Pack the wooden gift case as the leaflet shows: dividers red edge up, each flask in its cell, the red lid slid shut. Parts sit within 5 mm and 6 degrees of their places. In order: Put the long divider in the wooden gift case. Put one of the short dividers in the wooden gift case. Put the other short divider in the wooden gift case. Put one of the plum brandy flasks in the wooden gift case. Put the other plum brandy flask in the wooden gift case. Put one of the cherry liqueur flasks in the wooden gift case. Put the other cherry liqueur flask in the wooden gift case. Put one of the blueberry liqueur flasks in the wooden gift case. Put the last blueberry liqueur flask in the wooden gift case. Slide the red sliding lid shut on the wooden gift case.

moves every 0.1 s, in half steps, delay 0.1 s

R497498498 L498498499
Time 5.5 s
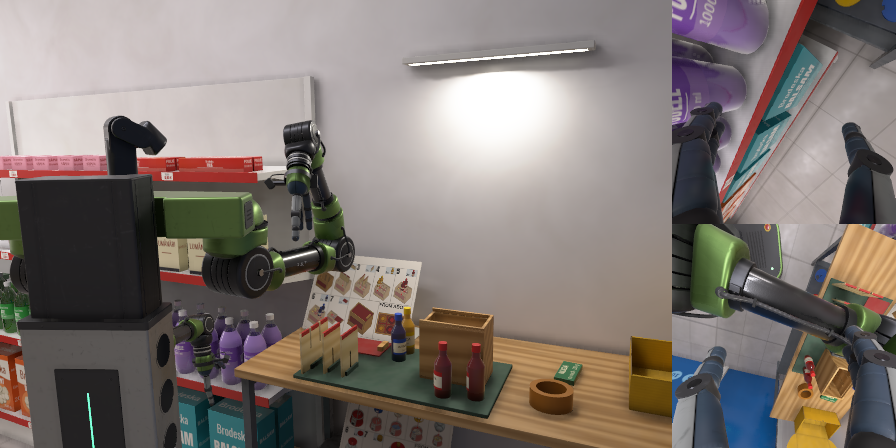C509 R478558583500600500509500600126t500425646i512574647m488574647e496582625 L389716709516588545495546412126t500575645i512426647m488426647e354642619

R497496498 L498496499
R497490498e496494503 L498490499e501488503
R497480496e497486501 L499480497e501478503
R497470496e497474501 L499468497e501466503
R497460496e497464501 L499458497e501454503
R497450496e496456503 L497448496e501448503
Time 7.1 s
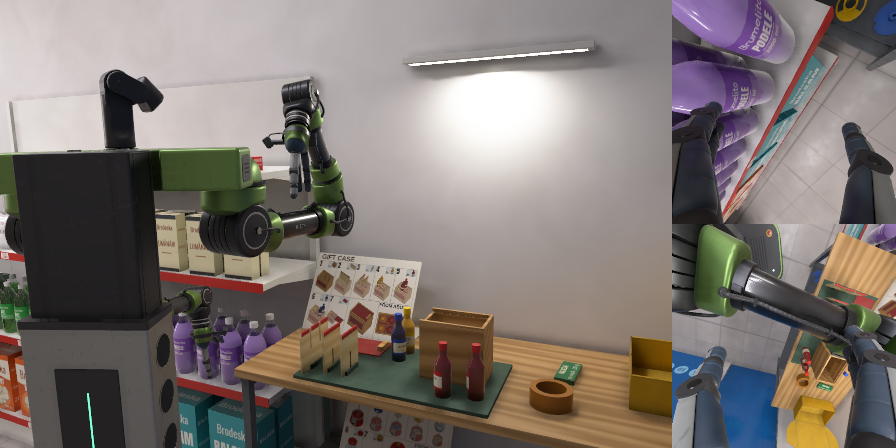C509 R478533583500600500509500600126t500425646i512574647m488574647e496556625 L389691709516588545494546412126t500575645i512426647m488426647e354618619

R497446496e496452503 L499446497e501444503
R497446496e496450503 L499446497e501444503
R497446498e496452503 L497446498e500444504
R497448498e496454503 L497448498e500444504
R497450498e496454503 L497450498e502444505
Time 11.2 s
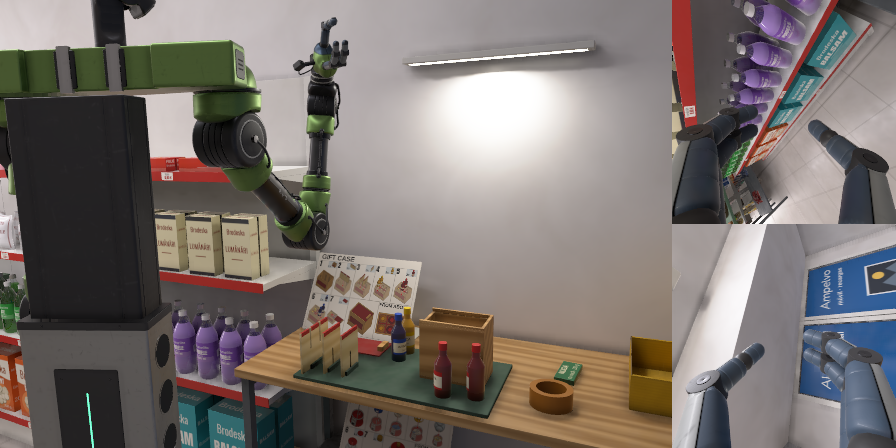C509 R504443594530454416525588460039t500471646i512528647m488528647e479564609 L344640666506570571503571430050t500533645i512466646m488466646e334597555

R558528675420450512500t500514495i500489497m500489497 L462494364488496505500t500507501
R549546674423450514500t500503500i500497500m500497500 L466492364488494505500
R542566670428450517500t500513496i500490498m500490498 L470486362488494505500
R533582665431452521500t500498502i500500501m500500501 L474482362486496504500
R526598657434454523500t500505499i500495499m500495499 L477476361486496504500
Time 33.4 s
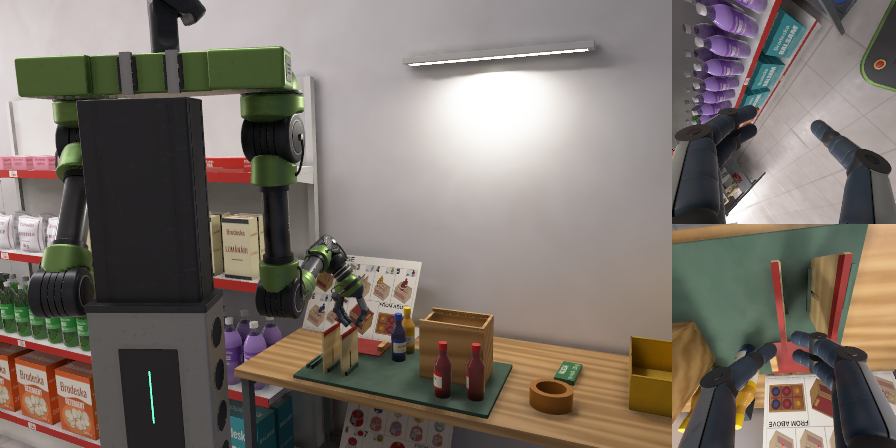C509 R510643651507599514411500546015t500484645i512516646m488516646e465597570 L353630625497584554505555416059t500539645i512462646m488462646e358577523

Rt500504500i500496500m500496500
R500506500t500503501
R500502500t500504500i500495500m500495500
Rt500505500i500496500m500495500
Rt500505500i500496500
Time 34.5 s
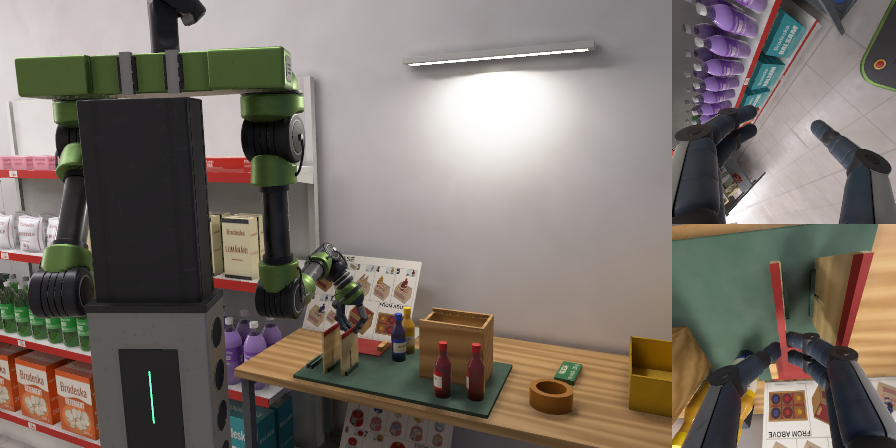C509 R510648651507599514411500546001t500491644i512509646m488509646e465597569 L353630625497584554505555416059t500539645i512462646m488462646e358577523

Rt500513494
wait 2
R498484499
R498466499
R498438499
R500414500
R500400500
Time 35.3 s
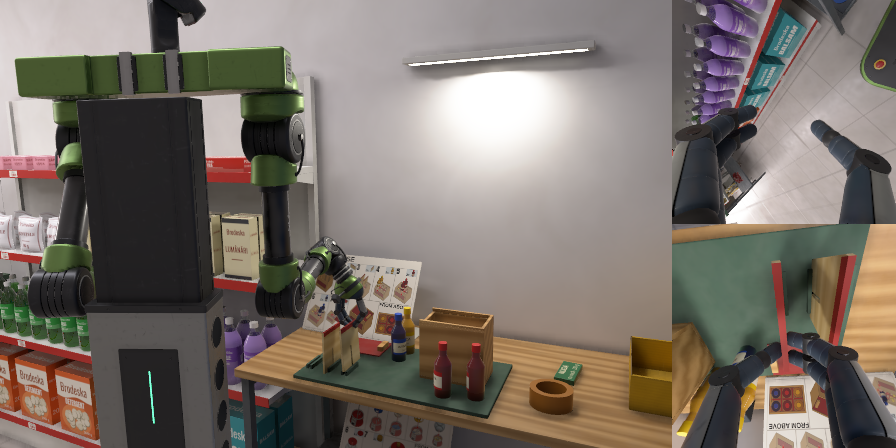C509 R510641651508599514411500546001t500491644i512509646m488509646e465597569 L353630625497584554505555416059t500539645i512462646m488462646e358577523

R501398498
R499416497
R499438497
R498464499
hold
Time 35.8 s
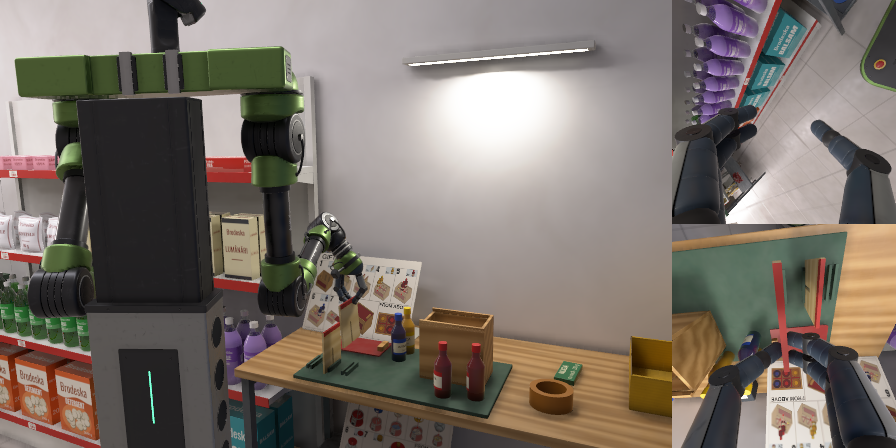C509 R510624651508599514411500546001t500491644i512509646m488509646e466597573 L353630625497584554505555416059t500539645i512462646m488462646e358577523

hold
hold
hold
R519488495502502501500
R539474492502506501500
R570454486501510503500
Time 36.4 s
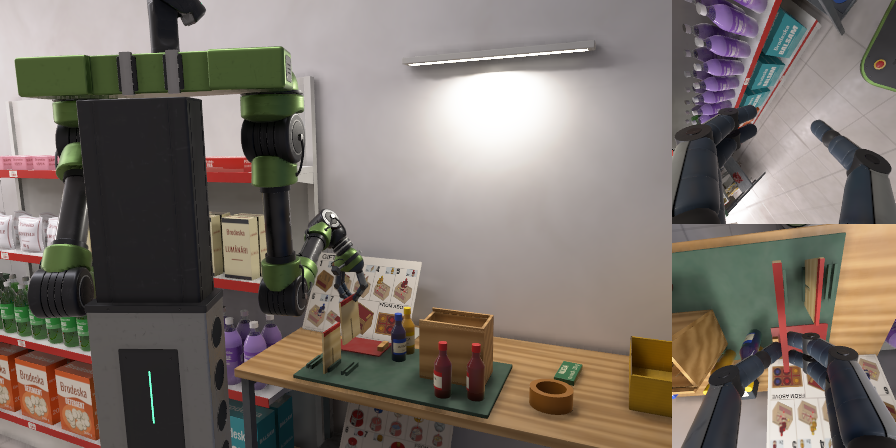C509 R511622651507599514412500547001t500491644i512509646m488509646e466597574 L353630625497584554505555416059t500539645i512462646m488462646e358577523

R593442481501512503500
R611434478501514503500
R620434474501514503500
R626440472499516502500
R629446471499516502500
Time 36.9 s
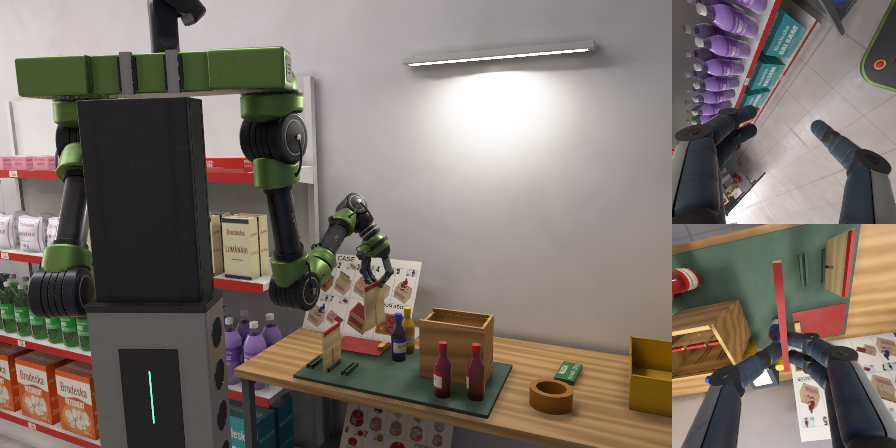C509 R532610647506599514416497555001t500491644i512509646m488509646e472596583 L353630625497584554505555416059t500539645i512462646m488462646e358577523

R630456472500516500500
R633464472502516501500
R636472471502516501500
R638480470501516503500
R638486470502516501500
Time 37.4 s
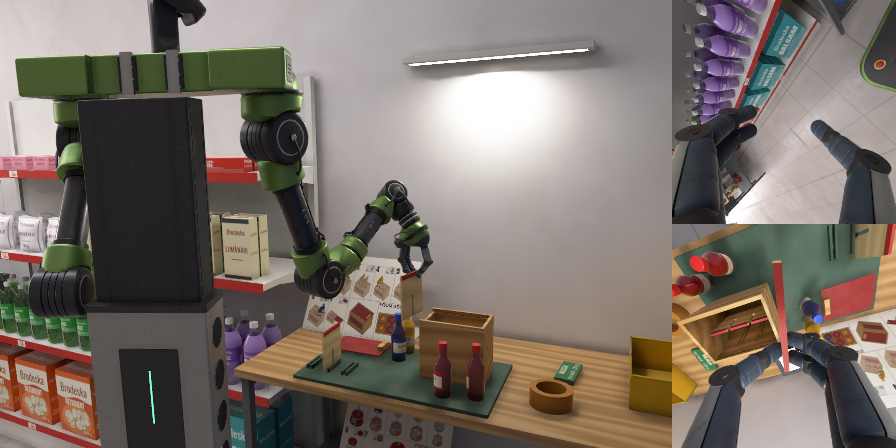C509 R560602641505599514423495564001t500491644i512509646m488509646e488591593 L353630625497584554505555416059t500539645i512462646m488462646e358577523

R638492470502516501500
R636496471502516501500
R629498471502514501500t500512495i500489495m500489495
R608498476500512500500
R579496482501510498500
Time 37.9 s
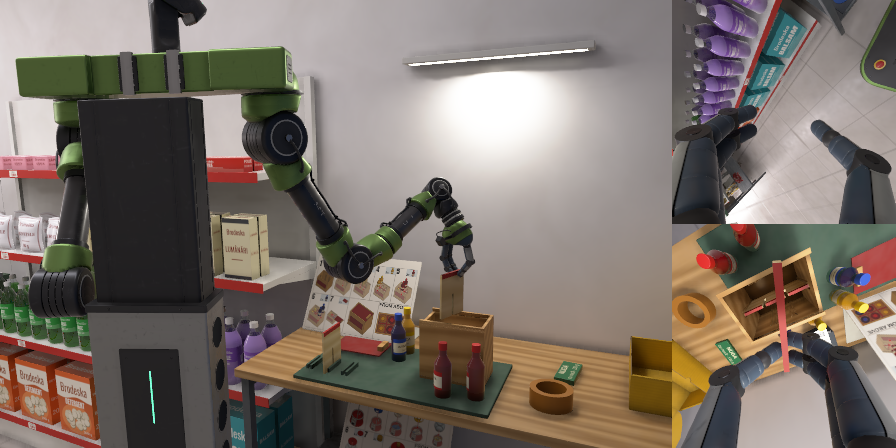C509 R588601635505599514431493572001t500491644i512509646m488509646e506583597 L353630625497584554505555416059t500539645i512462646m488462646e358577523

R545496489501506498500
hold
hold
hold
hold
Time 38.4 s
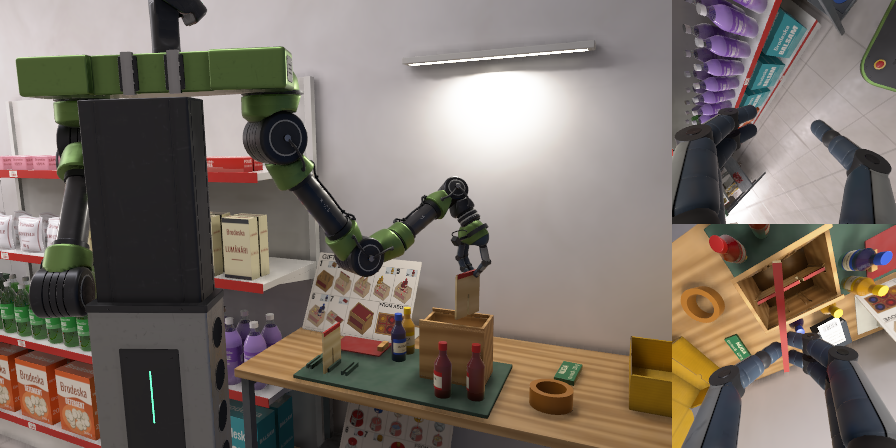C509 R597601634505599515433493574001t500491645i512509646m488509646e513578598 L353630625497584554505555416059t500539645i512462646m488462646e359577523

hold
hold
hold
R496498500
hold
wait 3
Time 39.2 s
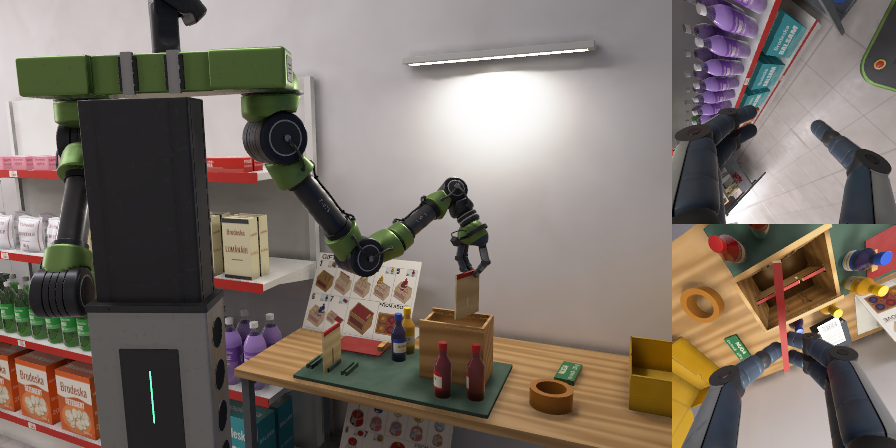C509 R596601634506599515433493574001t500491645i512509646m488509646e513578598 L353630625497584554505555416059t500539645i512462646m488462646e359577523

R497504498
R497512498498500499500
R497524498
R497528498498498499500
R496528500500486500500
R494524503500474500500
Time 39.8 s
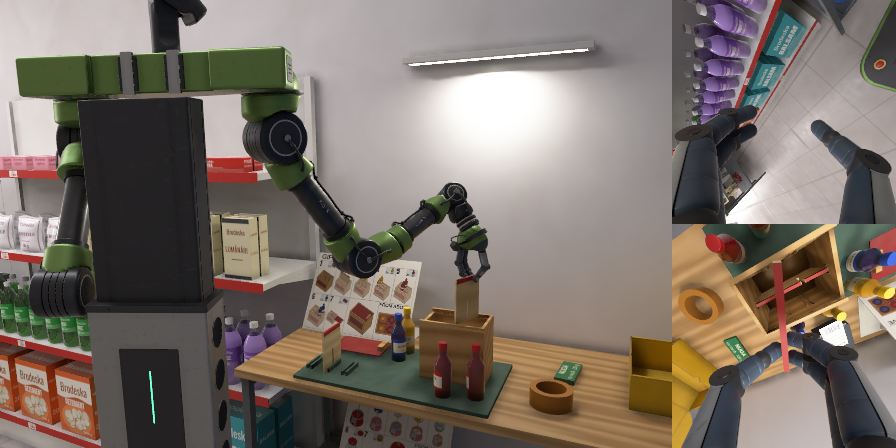C509 R596605634506599514433494574001t500491645i512509646m488509646e512579598 L353630625497584554505555416059t500539645i512462646m488462646e359577523

R493522505501462498500
R491518504501456498500
R491516504501456498500
R492514502500462500500
R493518501500474500500
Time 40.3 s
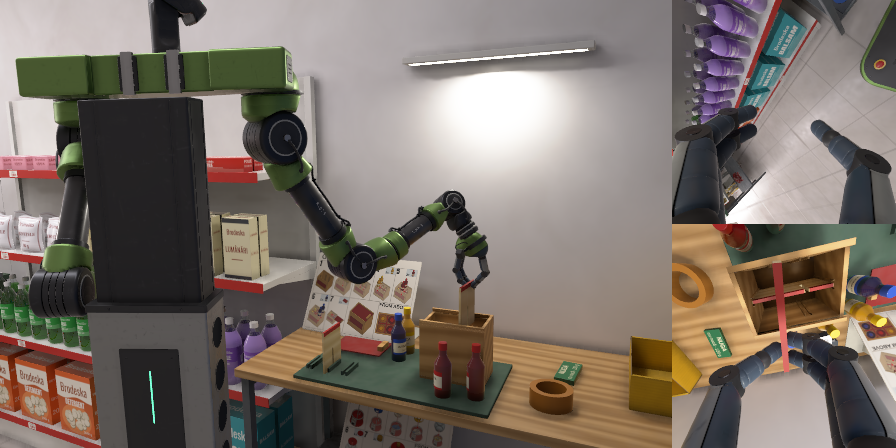C509 R595610635502599515415494553001t500491645i512509646m488509646e509582595 L353630625497584554505555416059t500539645i512462646m488462646e359577523

R496520500
R496528500
R498532499
R497524498
hold
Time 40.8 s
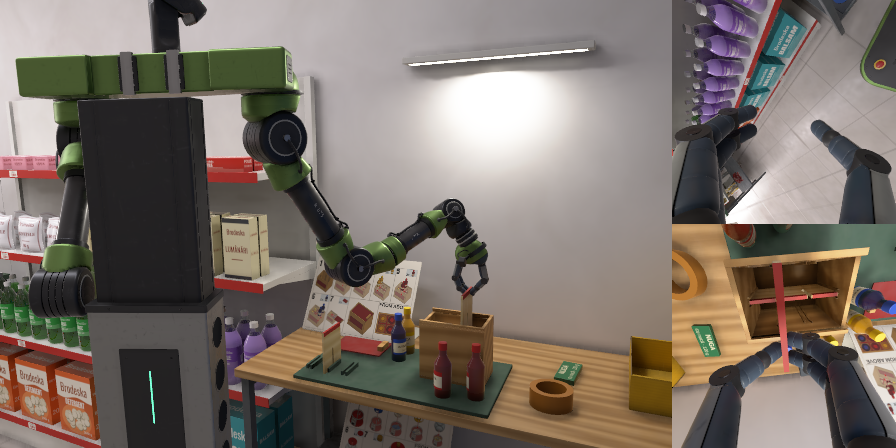C509 R594616635500599515411494545001t500491645i512509646m488509646e507584594 L353630625497584554505555416059t500539645i512462646m488462646e358577523

hold
hold
hold
R498516499
R498538499501500498500
R498564499499500497500
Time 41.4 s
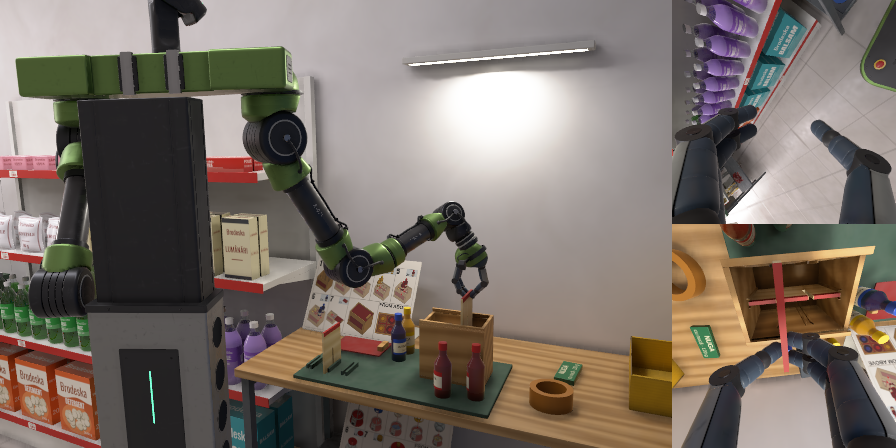C509 R594618635501599515411494545001t500491645i512509646m488509646e506584593 L353630625497584554505555416059t500539645i512462646m488462646e359577523

R498580499498500495500
R496592500498500495500
R496594500499500493500
R497582498
R497570498500500496500
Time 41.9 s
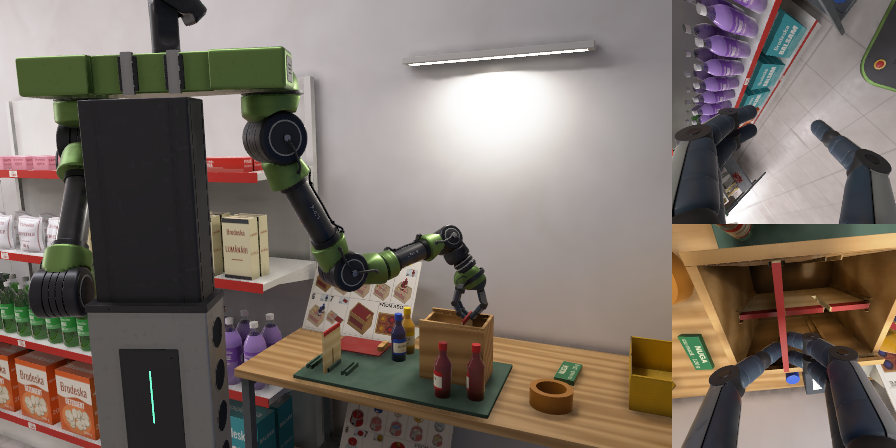C509 R595636636504599514411497545001t500491645i512509646m488509646e503586592 L353630625497584554505555416059t500539645i512462646m488462646e359577523

R497554498500500496500
R497540498
R497522501499500497500
R497508501499500497500
hold
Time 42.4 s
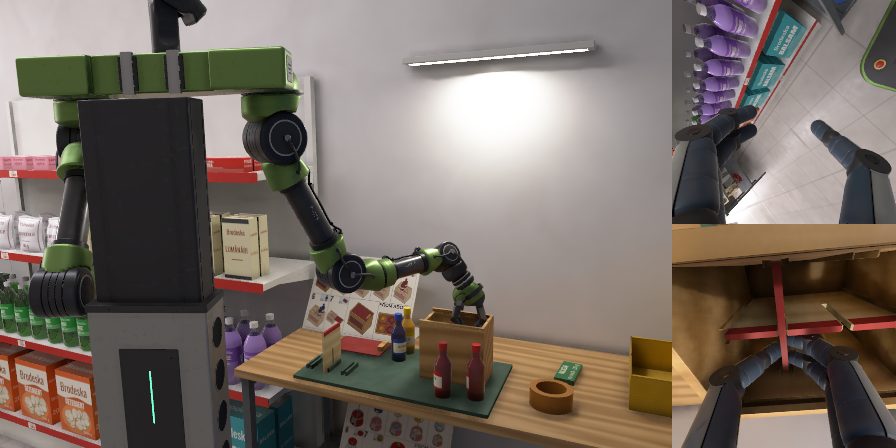C509 R594646636506599514411499545001t500491645i512509646m488509646e501587591 L353630625497584554505555416059t500539645i512462646m488462646e358577523

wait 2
Rt500509496i500491496m500491496
R498498499t500503499i500497499m500497499
R498496499t500499500i500501500m500501500
R498492499t500498500i500502500m500502500
R498474499t500497500i500503500m500503500
R497452498i500503500m500503500
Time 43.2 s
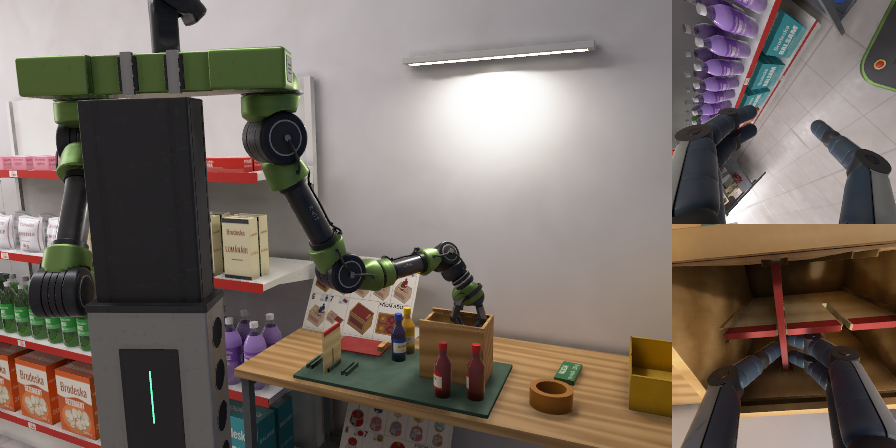C509 R594645636506599514411499545005t500489645i512511646m488511646e501587591 L353630625497584554505555416059t500539645i512462646m488462646e358577523

R490418501i500502500m500502500
R476398505t500496500i500503500m500504500
R442410513t500494500i500505500m500505500
R404444520t500494500m500505500
R375480526
